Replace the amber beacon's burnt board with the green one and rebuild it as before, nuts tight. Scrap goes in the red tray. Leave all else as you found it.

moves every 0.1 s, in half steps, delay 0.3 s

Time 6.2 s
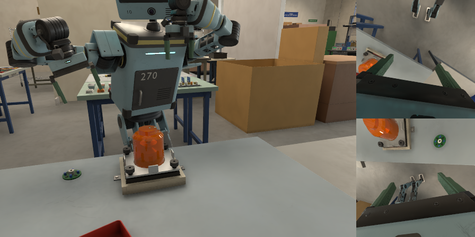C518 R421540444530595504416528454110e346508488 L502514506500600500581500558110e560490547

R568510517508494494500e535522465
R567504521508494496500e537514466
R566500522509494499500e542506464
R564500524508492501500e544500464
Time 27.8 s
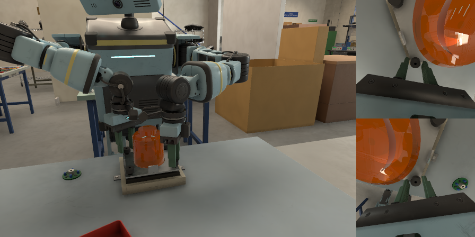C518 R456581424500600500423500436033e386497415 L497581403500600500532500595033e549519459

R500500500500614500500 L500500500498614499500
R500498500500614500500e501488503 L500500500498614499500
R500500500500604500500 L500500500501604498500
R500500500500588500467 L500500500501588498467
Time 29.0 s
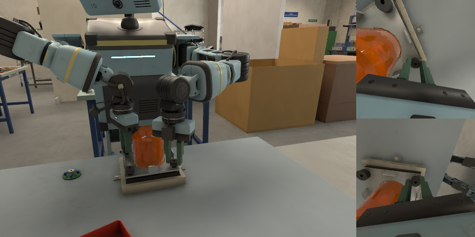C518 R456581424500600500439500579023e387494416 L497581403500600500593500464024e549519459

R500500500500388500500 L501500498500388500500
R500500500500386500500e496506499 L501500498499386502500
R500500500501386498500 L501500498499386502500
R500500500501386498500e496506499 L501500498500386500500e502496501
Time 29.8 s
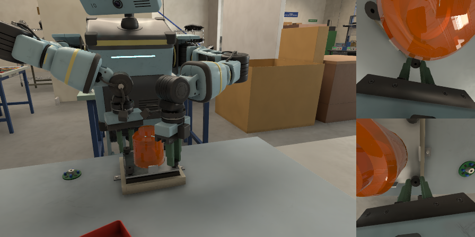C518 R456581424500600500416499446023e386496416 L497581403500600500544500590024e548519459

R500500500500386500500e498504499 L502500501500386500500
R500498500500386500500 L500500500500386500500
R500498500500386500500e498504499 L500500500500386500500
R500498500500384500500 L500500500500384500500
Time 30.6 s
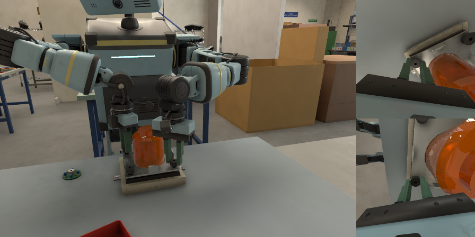C518 R456581424499600500565500424023e385499415 L497581403500600500405500531024e548521459

R500498500501384498500 L500498500502384501500
R500498500501384498500e496500501 L500498500499384502500
R500498500501386498500 L500498500499386502500
R500498500501386498500 L500498500500386500500e500498500
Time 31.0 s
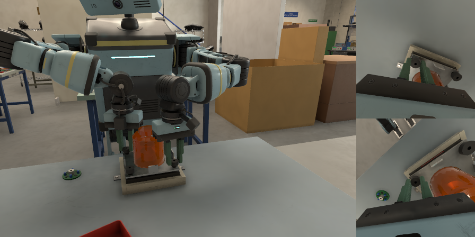C518 R456581424499600500600501499023e385500415 L497581403500600500414500449024e549522459

R500498500501386498500 L498498499500386500500
R500498500501394498500e500502500 L498498499499394502500
R502498501501410498500 L498498499499410502500
R502498501501436498500 L500498500500436500500
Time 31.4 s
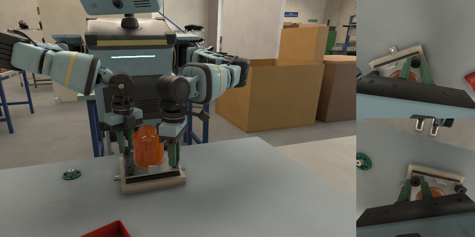C518 R456581424499600500567501575023e384501415 L497581403500600500483500402024e549523460

R502498501501470498500 L498498499500470500500
hold
hold
R500500500501500498510 L498500499499500502510
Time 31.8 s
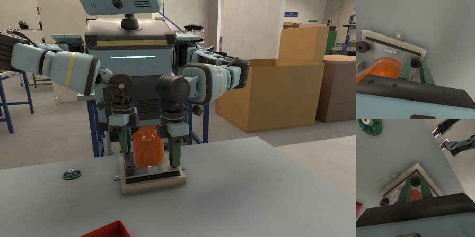C518 R456581424499600500516501599023e384502415 L497581403500600500539500408024e549524460

hold
R499500502 L502500501500500500500
L502500501
R500500500500506500500 L500500500500506500500
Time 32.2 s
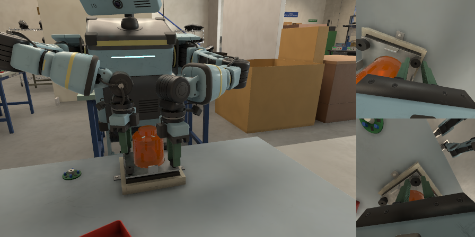C518 R456581424500600499514501599028e384502415 L497581403500600500540500408031e549524460

R500500500500532500500e504494501 L500500500500532500500
R500500500500562500500 L500500500500562500500
R500500500500588500500 L500500500500588500500
R500500500502606501500e502496501 L500502500500606500500
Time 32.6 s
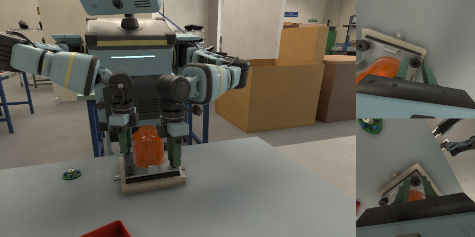C518 R456581424500600500519500598033e384502415 L497581403500600500535500407034e549524460

R500500500502612501500 L500500500498614499500
R500500500499614502500e502490501 L500498500498614499500
R500500500499614502500 L502500501501614498500
R500498500500614500500 L500500500500614500500
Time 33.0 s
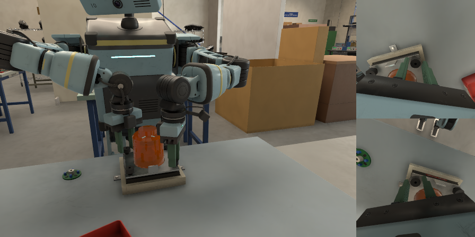C518 R456581424500600500577500564033e384501415 L497581403500600500468500405034e549523460

R500500500500614500500e502494501 L500500500500614500500
R500502500500616500500 L500500500498616499500
R500500500500614500500e504492501 L500500500498614499500
R500500500502614501500 L500500500500614500500
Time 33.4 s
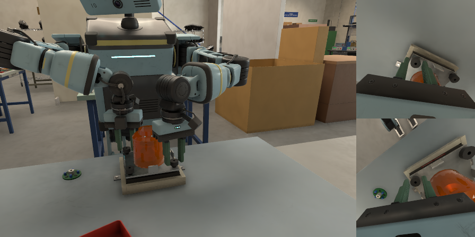C518 R456581424500600500600500495033e384500415 L497581403500600500412500452034e548522459

R500498500502614501500e504492501 L500500500500614500500
R500500500502614501500 L500500500500614500500
R500500500499614502500 L500500500500614500500
R500500500499614502500e504492501 L500500500500614500500
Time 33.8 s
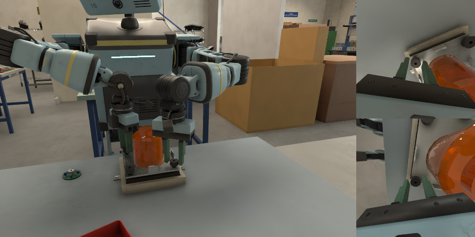C518 R456581424500600500553500415033e385499415 L497581403500600500410500545034e549521459

R500500500500616500500 L500500500500616500500
R500500500500616500500e499488502 L500498500498614499500
R500500500500614500500 L500502500498614499500
R500498500500614500500 L502500501500614500500
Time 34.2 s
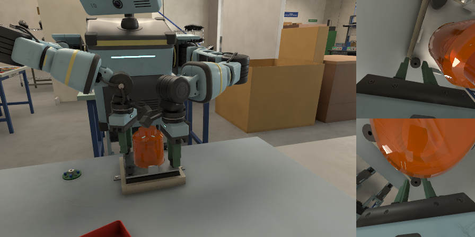C518 R456581424500600500471500404033e385498415 L497581403500600500475500597034e549521459

R500500500502614501500e504492501 L502500501500614500500
R500500500502616501500 L500500500500616500500
R500500500500614500500 L498500499500616500500
R500500500500614500500e501488503 L498498499500614500500
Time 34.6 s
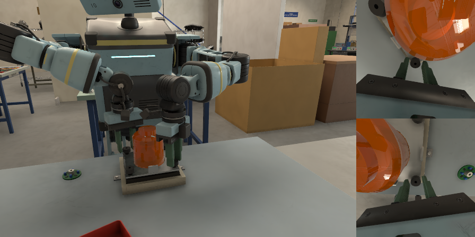C518 R456581424500600500414500449033e386496415 L497581403500600500547500588034e549520459

R500500500500614500500 L500498500500612500500
R500500500499600502500 L500500500498598499500
R499502502499582502467e504492501 L500502500498582499466
R500500500500548500500 L500500500501550498500
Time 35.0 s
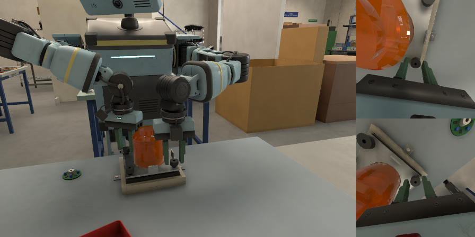C518 R456581424500600500409500542033e386494416 L497581403500600500599500512034e549519459

R500498500500518500500
L500500500500502500500
R500500500500496500500 L500500500500496500500
R500500500500470500500 L500500500500472500500
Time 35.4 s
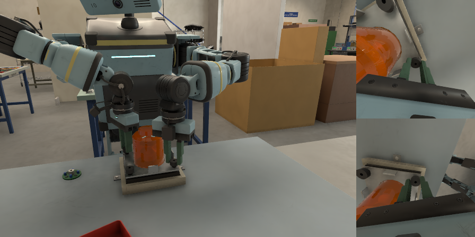C518 R456581424500600500440500580023e388493416 L497581403500600500593500463024e549519459

R500500500500440500500 L500500500500440500500e502494501
R500500500500414500500e496504499 L500500500500412500500
R500500500501396498500 L500500500500396500500
R500500500501388498500e494508498 L500500500499388502500
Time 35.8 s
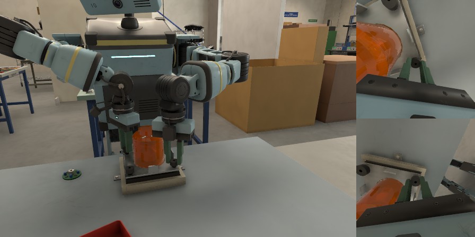C518 R456581425500600500429500570023e387493416 L497581403500600500597500477023e548519459

R500500500500384500500 L500500500499384502500
R500500500500386500500 L500500500500386500500
R500500500501384498500e498508499 L500500500502386501500
R500500500501384498500 L500500500499386502500
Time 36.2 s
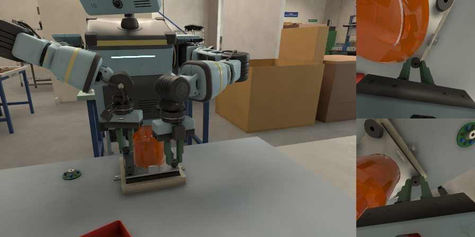C518 R456581425500600500400500501023e387495416 L497581403500600500586500552023e549519459

R500500500501386498500 L502500501500384500500
R500500500501386498500e498508499 L502500501500384500500
R502500501501386498500 L500500500500386500500
R502500501500384500500e498504499 L500500500500384500500
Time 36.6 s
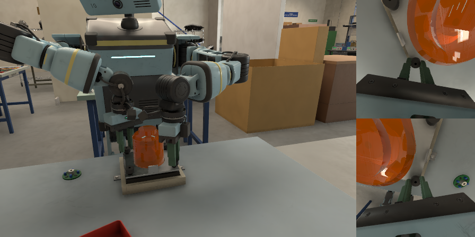C518 R456581425499600500434499425023e386496415 L497581403500600500517500599023e549520459

R502498501500384500500 L500500500499384502500
R502500501501386498500e498504499 L500500500499386502500
R502500501501386498500 L500500500500386500500e500498500
R502500501500384500500 L500500500502386501500
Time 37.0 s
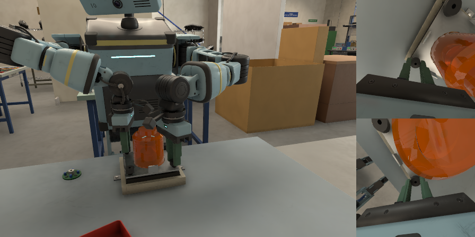C518 R456581424499600500513500401023e385498415 L497581403501600500437500578023e548521459

R502500501500384500500 L500500500502384501500
R502500501501386498500e496506499 L500500500500384500500
R501498503501386498500 L500498500499386502500
R501498503500384500500 L500498500499386502500
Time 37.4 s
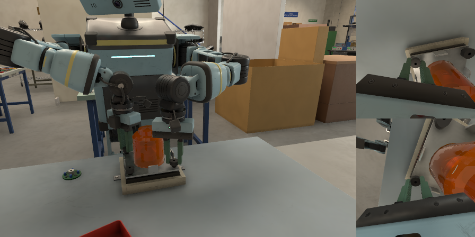C518 R456581424499600500583500445023e385499415 L497581403500600500400500504023e549521459

R500498500501384498500e500504500 L500498500500386500500
R500498500501386498500 L500498500499386502500
R500498500500386500500e498502499 L500498500499386502500
R500498500501386498500 L500498500502384501500e500500500
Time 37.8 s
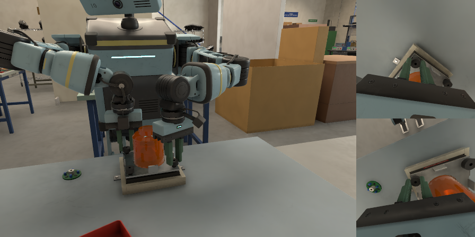C518 R456581424499600500596501527023e384501415 L497581403500600500432500427023e549522459

R500498500501398498500 L500498500500398500500
R500498500500416500500e500500500 L500498500500416500500
R500498500500448500500 L500498500500448500500
L500498500500478500500
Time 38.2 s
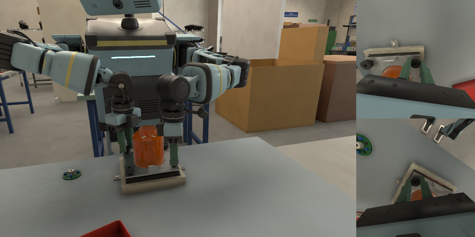C518 R456581424500600500545500589023e384501415 L497581403500600500509500400023e549523459

R500500500500496500500
hold
R500500500500500500510 L500500500500502500510
hold
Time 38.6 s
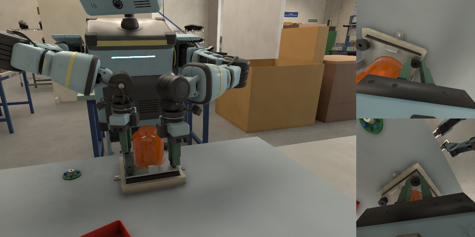C518 R456581424500600500515500599023e384501415 L497581403500600500540500408023e549524460

L500500500
hold
R500500500500502500500
R500500500500526500500 L500500500500524500500
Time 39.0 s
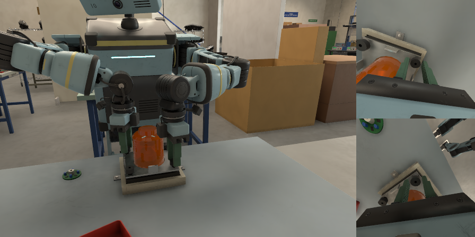C518 R456581424500600500514500599033e384501415 L497581403500600500539500408033e549524460

R500500500500556500500 L500500500500556500500
R498500499500584500500e499494502 L500500500500586500500
R498500499500604500500 L500500500500604500500
R500498500500612500500e502492501 L500500500500612500500
R499502502502614501500 L499502502500614500500
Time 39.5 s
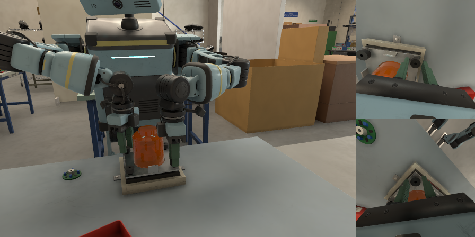C518 R456581424500600500541500591033e384502415 L497581403500600500513500401033e549524459

R502498501500614500500e502494501 L500498500500614500500
R500498500500616500500 L501496498498616499500
R500500500499614502500e504492501 L500500500498614499500
R500502500501614503500 L500502500500614500500
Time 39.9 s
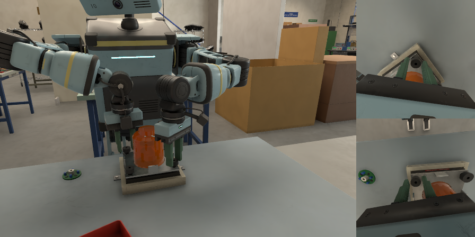C518 R456581424500600500595500531033e384501415 L497581403500600500435500424033e549523459

R500500500500614500500e504492501 L500500500500614500500
R500500500500614500500 L500500500500614500500
R500498500500616500500 L500500500500616500500
R500500500500616500500e504492501 L500500500498614499500
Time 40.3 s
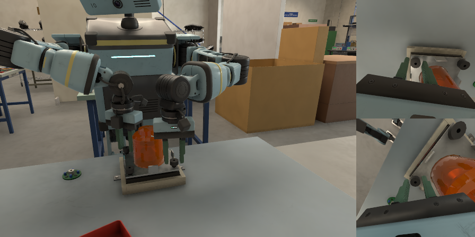C518 R456581424500600500586500449033e385500415 L497581403500600500400500499033e549521459

R500500500502614501500 L500500500498614499500
R500500500502612501500 L502500501500614500500
R500500500500614500500e506492502 L500500500500614500500
R500500500499616502500 L500500500500614500500
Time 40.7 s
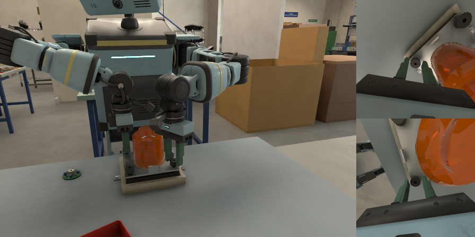C518 R456581424500600500517500401033e385498415 L497581403500600500433500574033e549521459

R500498500500616500500e506492502 L500500500500616500500
R500500500500614500500 L500502500500614500500
R500500500500614500500e506492502 L500500500498614499500
R500500500500614500500 L500498500498614499500
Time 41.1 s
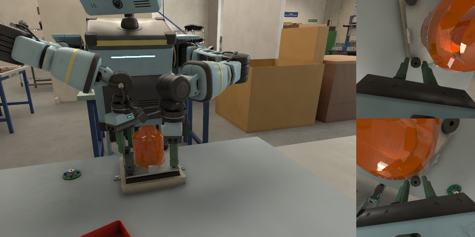C518 R456581424500600500437500422033e386497415 L497581403500600500513500599033e549520459

R499500502500614500500e501486503 L500498500500616500500
R499500502502614501500 L500500500501614498500
R500500500500614500500 L500500500501614498500
R500502500500602500500e506492502 L500500500500602500500
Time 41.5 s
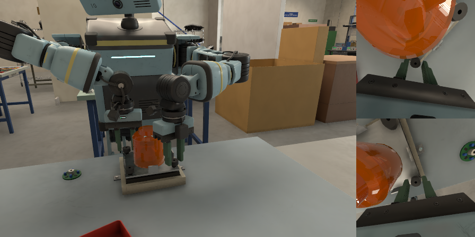C518 R456581424500600500400500497033e386495416 L497581403500600500583500555033e549519459

R500500500500586500467 L500500500500586500467
R500498500500556500500 L500500500500556500500
R500498500500524500500 L500500500500524500500
hold
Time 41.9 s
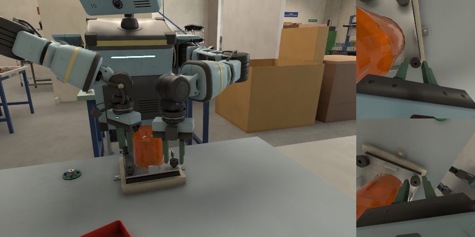C518 R456581425500600500427500568032e387493416 L497581403500600500598500480033e549519459

hold
hold
R500498500500498500500
R500498500500478500500 L500500500500478500500e500492500
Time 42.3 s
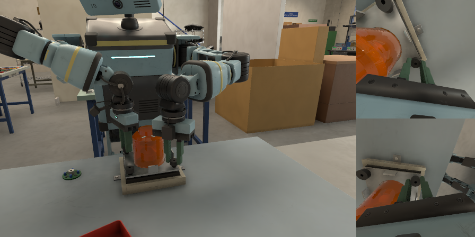C518 R456581425500600500440500580024e387493416 L497581403500600500593500463023e549519459

R500498500500446500500 L500500500500446500500
R500498500500418500500e496504499 L500500500500418500500
R500498500500398500500 L500500500500398500500
R500498500500388500500e496506499 L500500500500388500500
R500498500501386498500 L500500500500386500500
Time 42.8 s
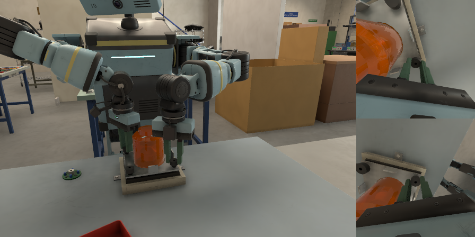C518 R456581425500600500431500572024e387494416 L497581403500600500597500474023e549518459

R500498500501386498500e498508499 L500500500500384500500
R500498500501386498500 L500500500500386500500
R500498500501384498500e498506499 L500500500500384500500
R500498500501384498500 L500500500499386502500
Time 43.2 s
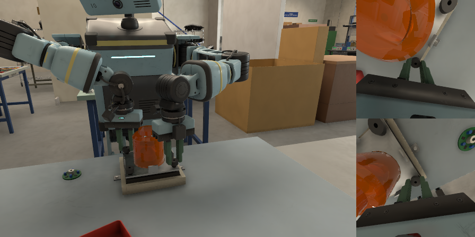C518 R456581425500600500400500494024e386495416 L497581403500600500582500557023e549519459

R500498500501384498500e498506499 L500500500499384502500
R500498500501386498500 L500500500502386501500
R500498500500386500500e498506499 L500500500500386500500
R502498501500386500500 L500500500500386500500
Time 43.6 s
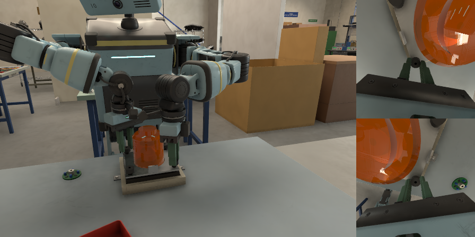C518 R456581425500600500439500421024e386497415 L497581403500600500511500599023e549519459

R502498501500384500500e498504499 L500500500499384502500
R500498500501384498500 L500500500499384502500
R500498500501386498500e500504500 L500500500500386500500
R500498500500386500500 L500500500502384501500
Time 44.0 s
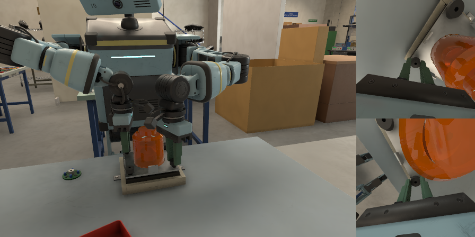C518 R456581424499600500519500402024e385498415 L497581403500600500433500574023e549520459

R500500500500386500500e500502500 L500500500499386502500e500498500
R500502500500384500500 L500500500500386500500
R500500500500386500500e498502499 L500500500500386500500
R500500500501386498500 L500502500502386501500
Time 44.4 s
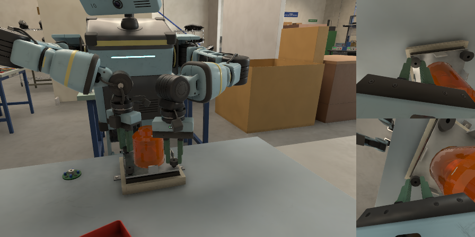C518 R456581424500600500586500450024e384499415 L497581403500600500400500497023e549522459

R500498500501384498500e500502500 L500500500502384501500
R500498500498384499500 L500498500500384500500
R500498500498388499500 L500496500500386500500
R500498500500396500500e498502499 L500496500500396500500
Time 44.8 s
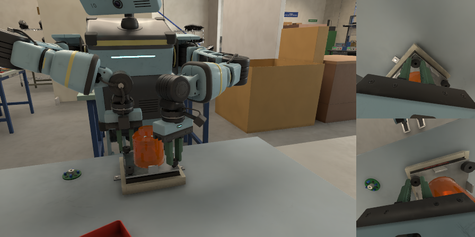C518 R456581424500600500595500532024e384501415 L497581403500600500436500423023e549522459

R500498500500410500500 L500498500500412500500
R500498500500440500500 L500498500500442500500
R500498500500474500500 L500498500500474500500
hold
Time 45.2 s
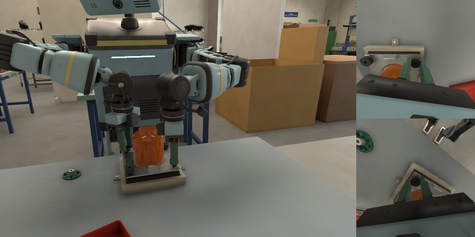C518 R456580424500600500540500592024e384501415 L497580403500600500514500401023e549523460

R500500500
hold
R500492500500518500500 L500494500500516500500
R500478500500548500500e497480503 L500482500500540500500
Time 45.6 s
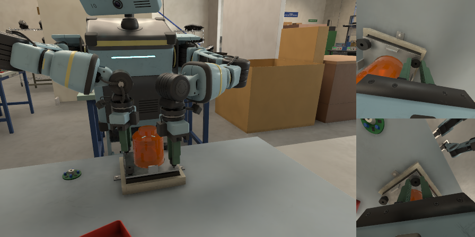C518 R456580424500600500514500599024e384501415 L497580403500600500540500408023e549524459

R497466497500578500500e492470506 L502470501500566500500
R494462494500600500500e487472506 L504464501500588500500
R486474485502612501500e479478506 L512472502500600500500
R475494475502618501500e477488505 L520486505500604500500
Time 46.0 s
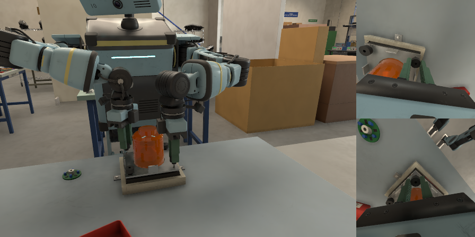C518 R456577424500600500537500593024e383500415 L497577403500600500520500402023e549523459

R467510468500618500500e469500504 L530504506500604500500
R464518463500618500500e467506504 L540514507500602500500
R463520460500616500500e469506504 L544522508500602500500
R461522459502616501500e471504505 L547526512500604500500
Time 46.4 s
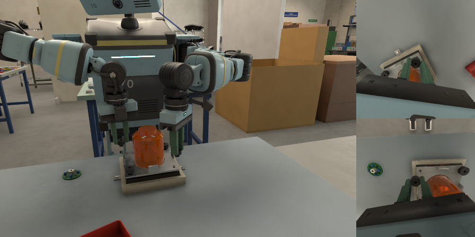C518 R452573420500600500594500534024e380495416 L500573404500600500449500414023e551519460

R461520459500616500500 L547524510498604499500
R458524461499618502500 L545528509500604500500
R460526461499616502500e471510505 L544530508500600500500
R461526459502614501500e477508505 L542534508500594500500
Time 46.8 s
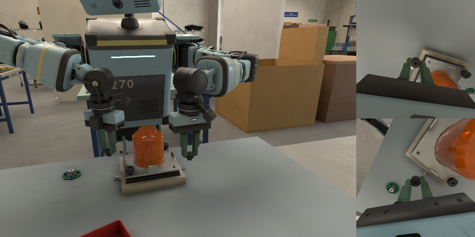C518 R444577411501600500587500450024e372496417 L510577406500600500403500474023e557520465

R470538469502588501500e485516501 L529544508500568500500
R484556484500550500500e497528497 L514552503500532500500
R493558496500520500500e506528494 L504548501500510500500
R499538497 L498532499498502499500
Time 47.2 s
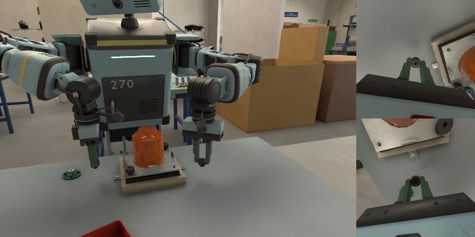C518 R436583403500600500521500402024e366498418 L519584408500600500410500543023e563522469

R500520500 L499520502
R502504501498500499500
hold
hold
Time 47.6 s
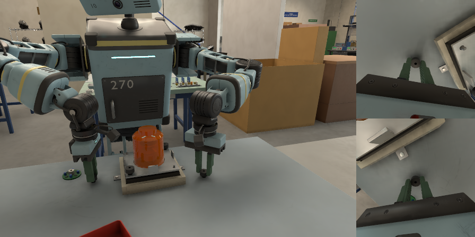C518 R434593402500600501506501400024e367504417 L520594408500600500413500550023e563527470

R498500499500500500513 L500502500500500500513
hold
R500500500 L500500500
hold
